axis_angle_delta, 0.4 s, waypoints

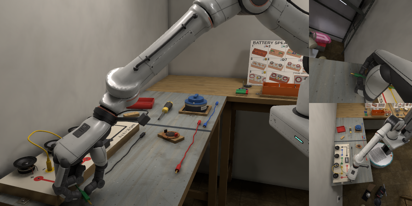R 802 254 811, 5 4 -100, 81 59 6, 0, tips 25 50 154, 26 80 157, 9 61 100, -14 57 90, -30 56 80. Base. Camera 641 865 1232, -4 -96 -29, -100 4 -2

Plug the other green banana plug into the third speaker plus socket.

position: 0.0 0.0 1.7; rotation: -0.05 0.43 -0.90 0.3; gripper: 0.0; thumb: 0.0 0.3 -0.1; index: 0.0 -0.4 -0.1; middle: 0.0 0.0 -0.7; ring: 0.0 0.1 -0.7; little: 0.0 0.2 -0.6
base: 0.0 0.0 0.0
